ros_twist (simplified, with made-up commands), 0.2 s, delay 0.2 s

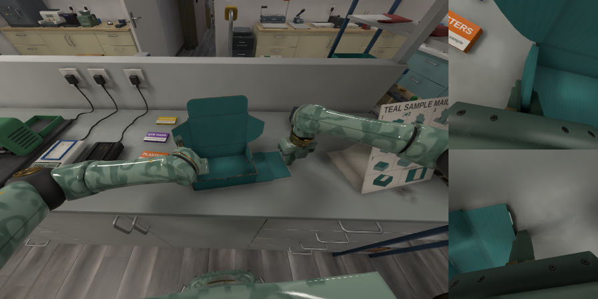R 481 -287 12, 0 -3 -100, 6 -100 3, 0. L 472 79 21, 54 2 -84, 6 -100 1, 9. Base. Head -5 49. Camera 153 -7 484, 66 -6 -75, -8 -100 0

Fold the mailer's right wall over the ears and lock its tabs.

right_twist: {linear: {x: 0.000, y: 0.000, z: 0.000}, angular: {x: 0.00, y: 0.00, z: 0.00}}
right_gripper: {position: 0.000}
left_twist: {linear: {x: 0.000, y: 0.000, z: 0.000}, angular: {x: 0.00, y: 0.00, z: 0.00}}
left_gripper: {position: 0.008}
cmd_vel: {linear: {x: 0.000, y: 0.000}, angular: {z: 0.00}}
head: {pan: 0.00, tilt: 0.00}
